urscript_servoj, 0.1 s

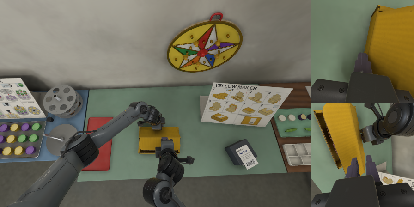R joints -22 -4 -52 123 83 -51 -136, 302 -43 267, 52 3 -85, 85 0 52, 19. L joints 36 6 -67 55 -53 -34 19, 426 -32 74, 0 -26 -97, -100 0 0, 0. Torso joints 650. Base. Head 0 69. Camera 216 0 978, 36 0 -93, 0 -100 0
servoj([-0.3760, -0.0613, -0.9095, 2.1509, 1.4510, -0.8817, -2.3697]) # right
rq_move(203) # right
servoj([0.6278, 0.1069, -1.1658, 0.9633, -0.9165, -0.6001, 0.3275]) # left
rq_move(255) # left
set_torso([0.650])
set_base([0.000, 0.000, 0.0000])
set_head([0.0013, 1.1991])

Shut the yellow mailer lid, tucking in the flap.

servoj([-0.3932, -0.1182, -0.8747, 2.1340, 1.4529, -0.8525, -2.4316]) # right
servoj([0.6274, 0.1058, -1.1665, 0.9616, -0.9145, -0.5995, 0.3264]) # left
set_base([0.000, 0.000, 0.0001])
set_head([0.0040, 1.1979])
